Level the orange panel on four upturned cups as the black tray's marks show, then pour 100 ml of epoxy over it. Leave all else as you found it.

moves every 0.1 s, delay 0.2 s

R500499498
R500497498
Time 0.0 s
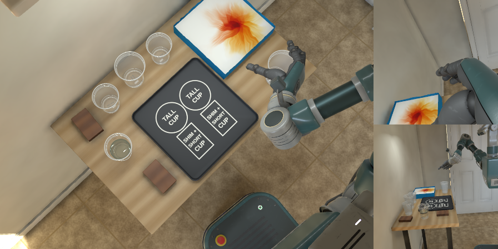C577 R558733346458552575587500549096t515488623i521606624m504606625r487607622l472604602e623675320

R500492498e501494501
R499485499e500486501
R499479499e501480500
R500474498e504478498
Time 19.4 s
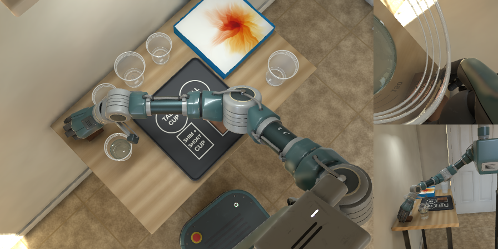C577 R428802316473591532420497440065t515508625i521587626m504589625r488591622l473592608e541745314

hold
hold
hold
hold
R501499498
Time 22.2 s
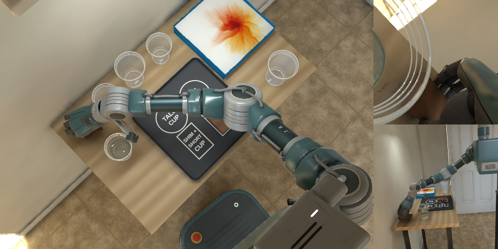C577 R428792316472591532420496440051t516510624i521576625m504577625r488573622l473572609e542742317

R511452494500499502500
R529464487500497506500e532497520
R548480481500496508500
R559493478499496508500
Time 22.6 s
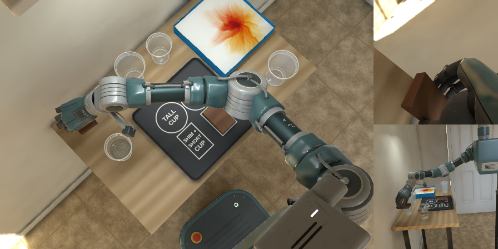C577 R431772314470590532421495439051t516510624i521576625m504577625r488573622l473572609e548737324

R564504480499496507500
R565511484499497504500
R564515489499498500500
R563517493499499496500
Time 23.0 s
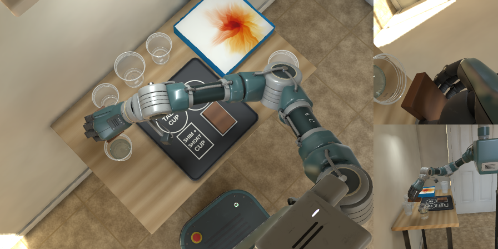C577 R456769307458586529425485435051t516510624i521576625m504577625r488573622l473572609e575743329

R563519496499499494500
R562520498499500494500t498519498
R559523499499500494500
R553526499500500494500
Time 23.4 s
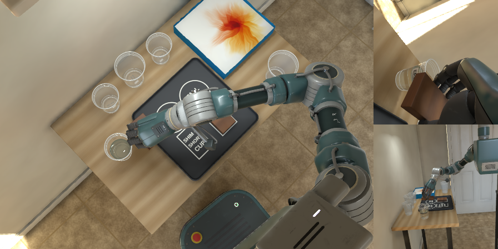C577 R483776305462588527426488434051t516510624i521576625m504577625r488573622l473572609e600741329

R545530498501500495500
R537532498502500496500
R529531497
R520526497502500498500
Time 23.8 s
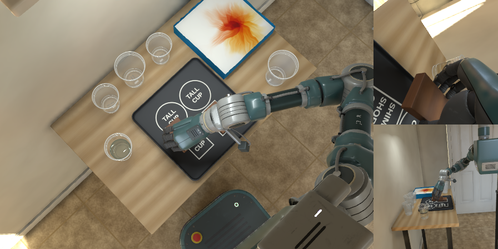C577 R506789305468591528425494434051t515510624i521576625m504577625r488573622l473572609e618736325

R512518498
R505508498
hold
hold
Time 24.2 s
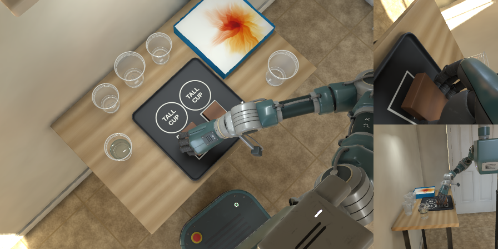C577 R512797304470591530425496434051t515510624i521576625m504577625r488573622l473572609e622736322

R498503498
R497507498499500499500
R497509497499499498500
R497508497499499498500
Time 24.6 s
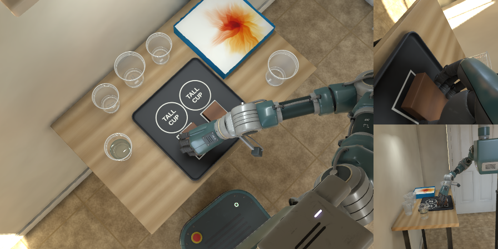C577 R512800304471591529425497434051t515510624i521576625m504577625r488573622l473572609e621737322

R498505498
hold
hold
Rt500510499i500495499m500497499r500499500
